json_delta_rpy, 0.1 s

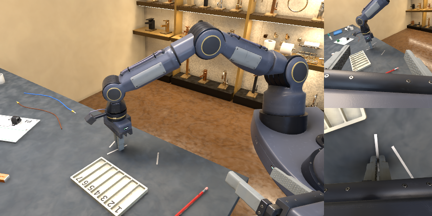R 651 -120 864, 0 0 -100, 55 -83 0, 5. L 368 279 1097, 38 -92 -9, -88 -34 -33, 110. Camera 566 585 1431, -8 -86 -51, -100 9 0

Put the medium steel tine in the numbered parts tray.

{"right": {"position": {"x": 0.4, "y": 6.7, "z": 8.6}, "rotation": {"roll": 0.0, "pitch": 0.2, "yaw": 0.5}, "grip": 0.06}}
